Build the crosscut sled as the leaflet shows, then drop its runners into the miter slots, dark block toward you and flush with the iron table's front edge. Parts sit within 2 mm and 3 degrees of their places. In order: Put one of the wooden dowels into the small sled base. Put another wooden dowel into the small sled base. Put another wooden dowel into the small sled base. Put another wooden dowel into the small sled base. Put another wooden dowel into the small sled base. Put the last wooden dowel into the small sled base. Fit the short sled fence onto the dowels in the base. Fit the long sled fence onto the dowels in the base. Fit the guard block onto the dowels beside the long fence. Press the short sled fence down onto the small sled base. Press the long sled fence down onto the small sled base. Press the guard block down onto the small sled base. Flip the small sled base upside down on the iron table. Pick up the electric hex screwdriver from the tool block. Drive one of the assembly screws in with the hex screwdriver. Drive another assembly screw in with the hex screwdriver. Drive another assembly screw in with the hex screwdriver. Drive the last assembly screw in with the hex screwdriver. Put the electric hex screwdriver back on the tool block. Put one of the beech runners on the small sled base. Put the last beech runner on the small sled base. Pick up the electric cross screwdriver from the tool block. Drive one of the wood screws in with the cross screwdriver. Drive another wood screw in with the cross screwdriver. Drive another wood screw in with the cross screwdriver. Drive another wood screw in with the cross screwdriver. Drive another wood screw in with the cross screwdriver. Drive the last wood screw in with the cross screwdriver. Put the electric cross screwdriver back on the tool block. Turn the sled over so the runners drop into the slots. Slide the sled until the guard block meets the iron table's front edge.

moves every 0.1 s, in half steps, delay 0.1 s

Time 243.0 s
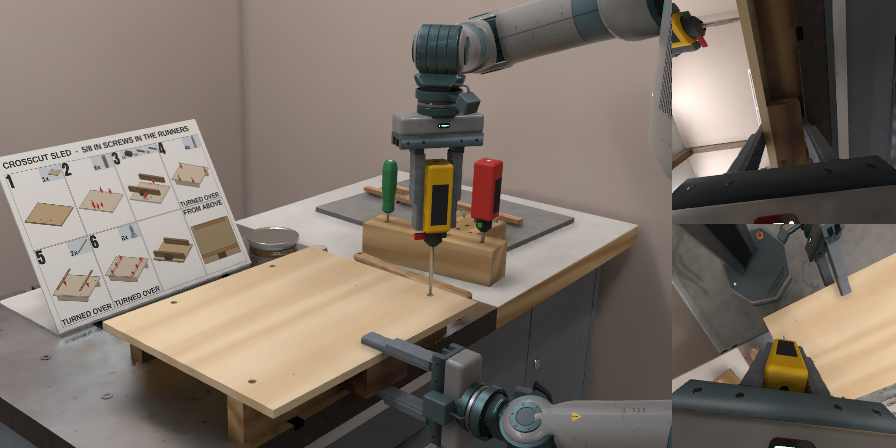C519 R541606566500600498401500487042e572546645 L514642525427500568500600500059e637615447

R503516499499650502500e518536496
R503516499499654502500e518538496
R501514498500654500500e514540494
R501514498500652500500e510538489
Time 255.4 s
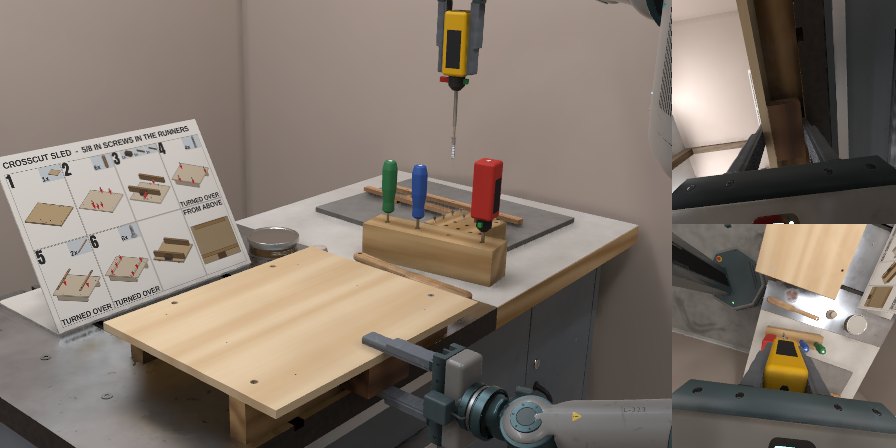C519 R553557621499600498413500550042e622517663 L514642525427500568500600500060e637614447

R417528358498450499500e332514469
R416528359497450501500e343498461
R418528360499450502500e345492449
R418528360499450502500e349486440
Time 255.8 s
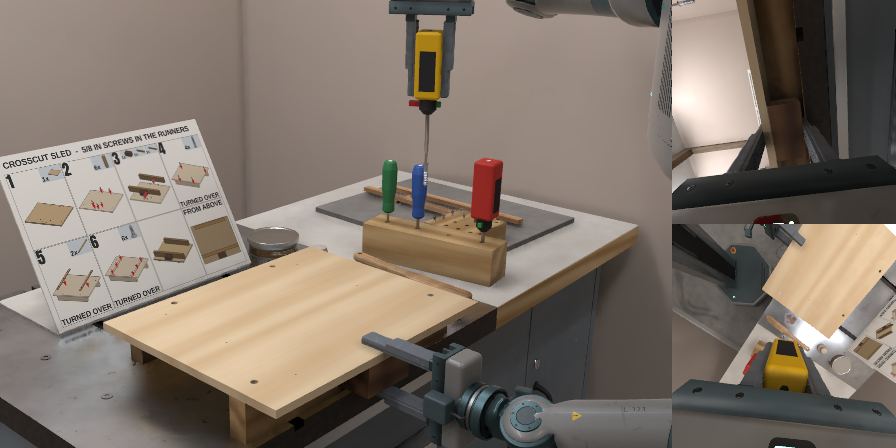C519 R538563597500600498402501522042e591522658 L514642525427500568500600500059e637614447

R417528362499452502500e353488428
R415528361499452502500e356500416
R415528361499452502500e363514407
R418530360497450501500e373506400
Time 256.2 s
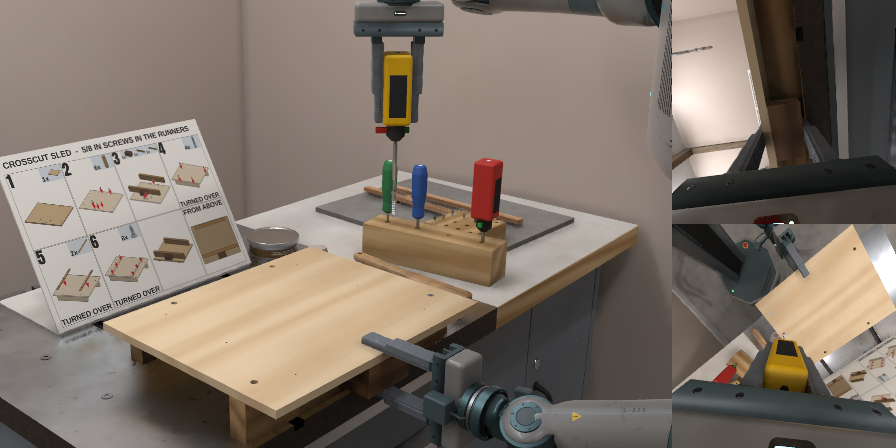C519 R524568574501600498400501492042e565520646 L514642525427500568500600500059e637614447

R415528361497450501500e383492394
R417530362499450502500e392494390
R415528361499450502500e397504379
R417530362499452502500
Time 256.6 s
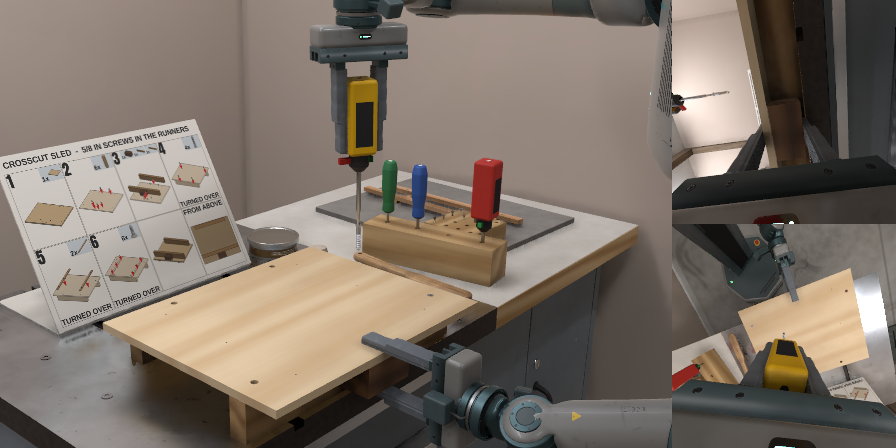C519 R509574550502600498407501463042e543520627 L514643525427500568500600500059e637614447

R415530361499452502500
R415530361498452504500
R415530361498450504500
R414530363496450503500
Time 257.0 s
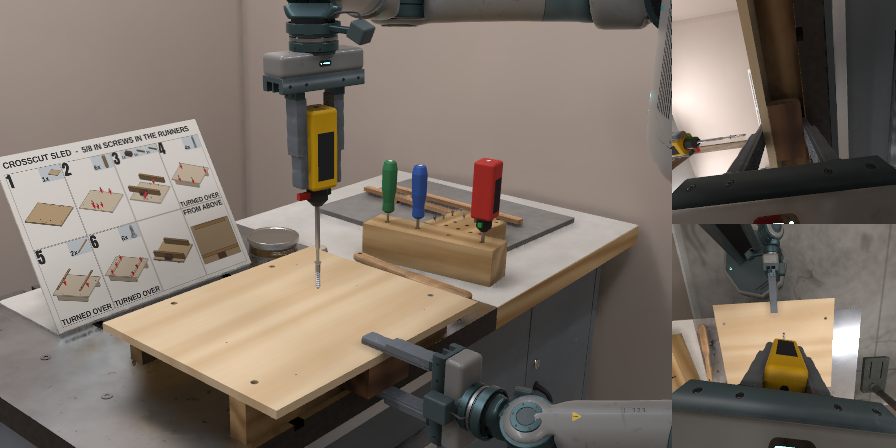C519 R495580526503600499422501438042e527522603 L514642525427500568500600500060e637615447

R415530366497452501500
R427534383499458502500
R442538406499466502500
R464544442498478504500
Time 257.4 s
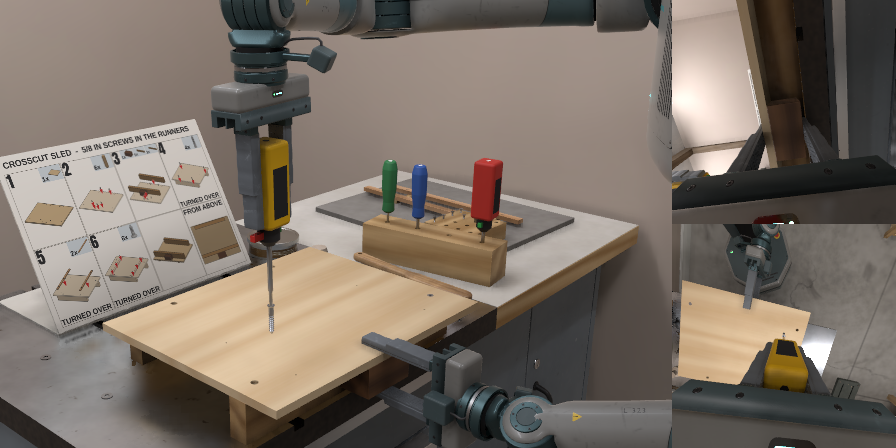C519 R480586503504600499443501418042e518524578 L514642525427500568500600500060e637614447

R483546476
R496534496
hold
hold
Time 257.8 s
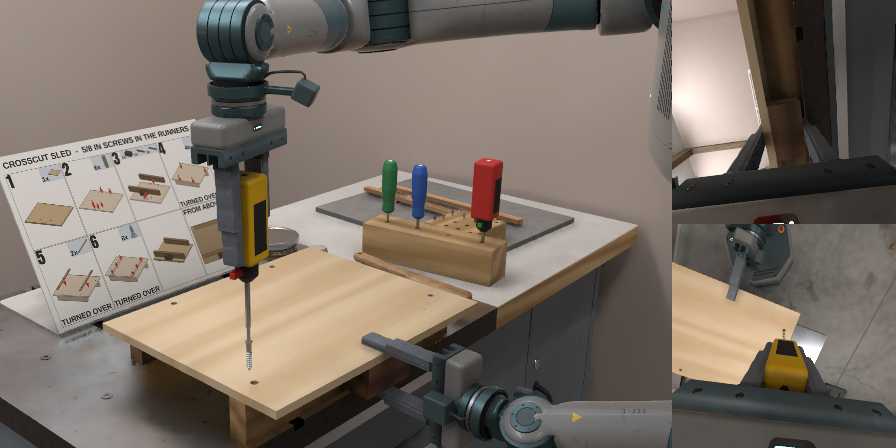C519 R476593495502600499451500413042e517527569 L514642525427500568500600500059e637615447

R502498501
hold
hold
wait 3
R503496504
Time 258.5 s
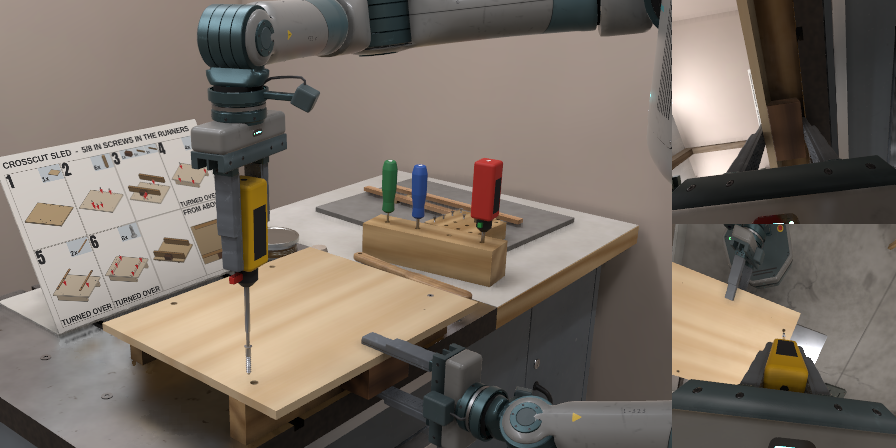C519 R475594496502600499451500413042e517528569 L514642525427500568500600500059e637615447

hold
hold
hold
hold
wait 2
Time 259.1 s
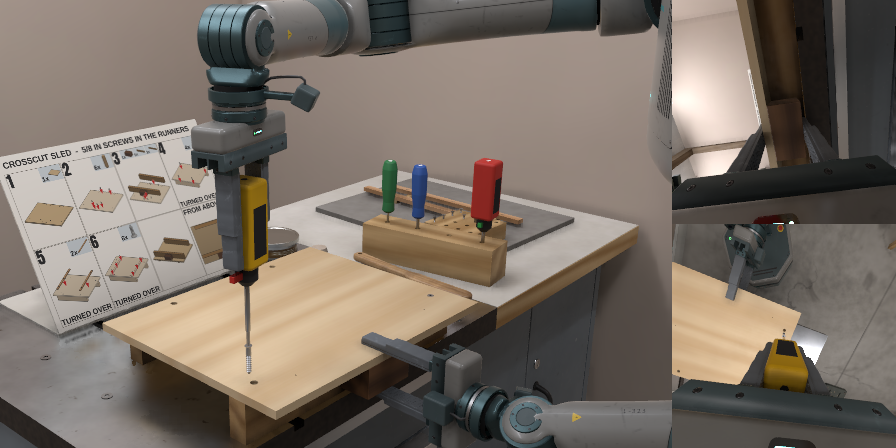C519 R476594496502600499451500413042e517528570 L514642525427500568500600500059e637615447

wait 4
R508502497
R513506493
R513514493
R510516494
R505522498
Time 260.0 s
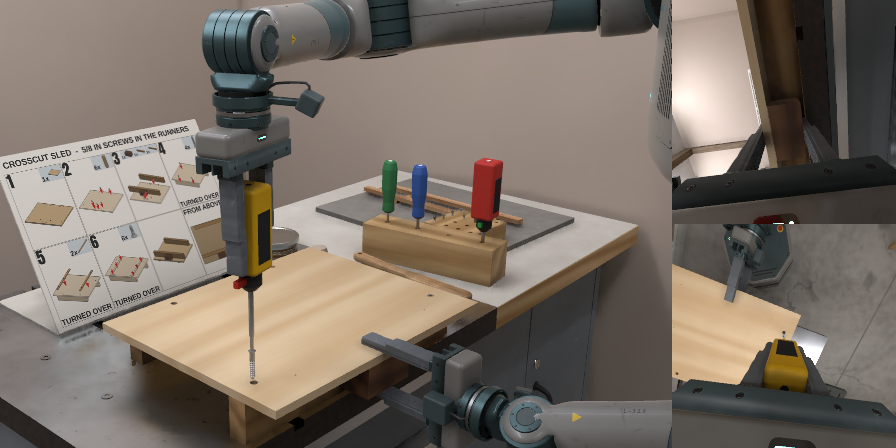C519 R477596495502600499451500413042e517529570 L514642525427500568500600500059e637615447

R503526499
R502528501
R503522499
R503512499
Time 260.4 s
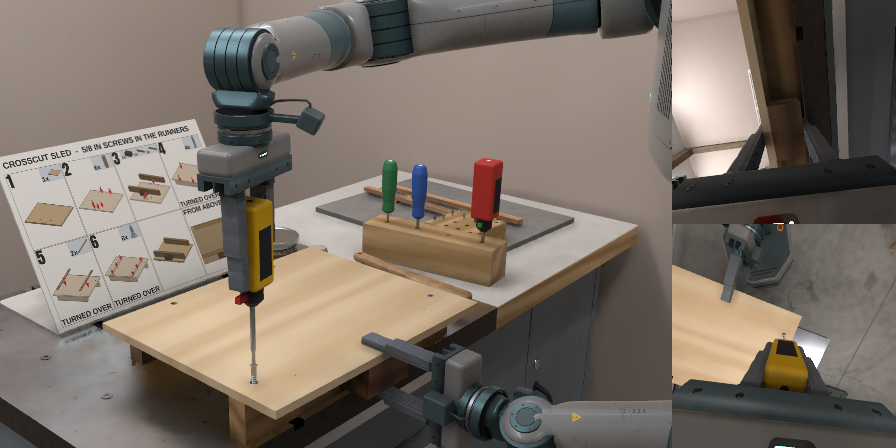C519 R477601495502600499451500413042e518532569 L514642525427500568500600500059e637615447

hold
hold
hold
R502514501
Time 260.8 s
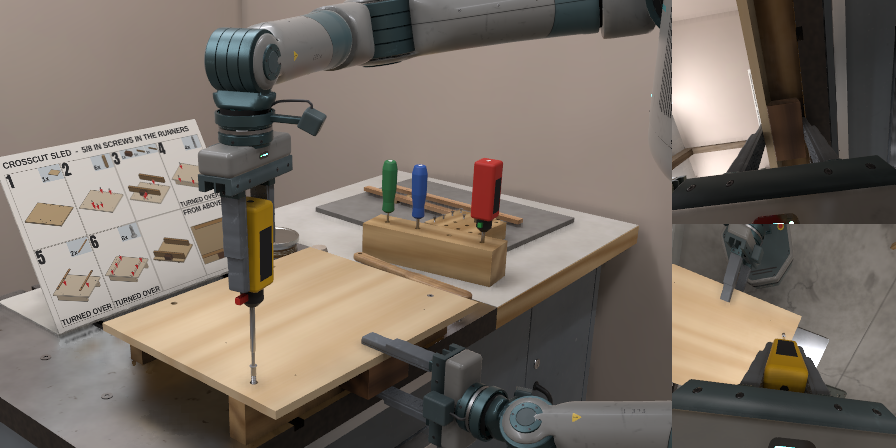C519 R477601495502600499452500412042e518532569 L514642525427500568500600500059e637615447

hold
R503514499
R503514499
R503514499
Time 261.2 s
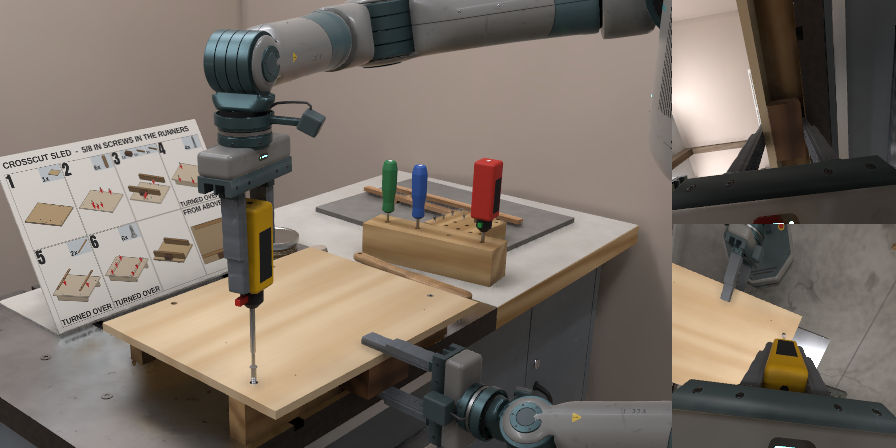C519 R477601495502600499452500412042e518532569 L514642525427500568500600500059e637615447

R503514499
R503514499
R503514499
R503514499
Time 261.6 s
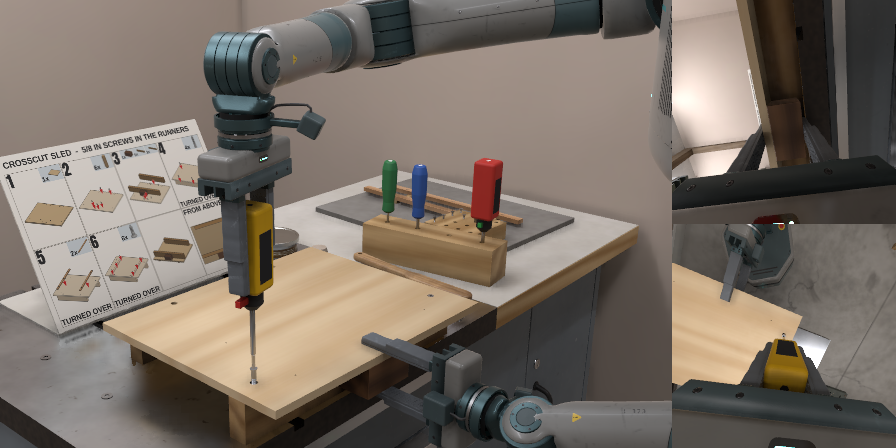C519 R477602495502600499452500412042e518532569 L514642525427500568500600500059e637615447

R503514499
R503514499
R503514499
R503514499
